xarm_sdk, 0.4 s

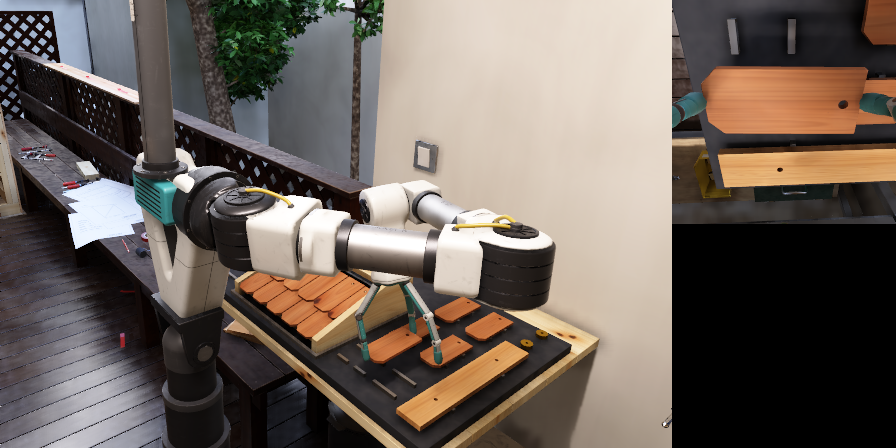R 332 -277 113, 5 -26 -96, 86 -48 17, 148, tips 0 -78 199, 66 38 200, -75 43 199. Base. Camera -375 -882 764, 60 70 -39, 77 -64 3
arm.set_servo_cartesian([332.5, -277.3, 113.4, 169.9, 11.6, 59.1])
arm.set_gripper_position(717)
arm.move_thumb(0.0, -77.9, 199.0)
arm.move_index(66.0, 37.9, 200.0)
arm.move_middle(-74.9, 43.4, 199.4)
base.move(0.0, 0.0, 0.0)

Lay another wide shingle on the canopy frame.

arm.set_servo_cartesian([372.1, -199.7, 148.8, 164.6, 8.5, 58.2])
arm.set_gripper_position(647)
arm.move_thumb(0.0, -71.5, 199.5)
arm.move_index(57.8, 27.8, 201.4)
arm.move_middle(-75.0, 43.6, 199.6)
base.move(0.0, -0.1, 0.0)
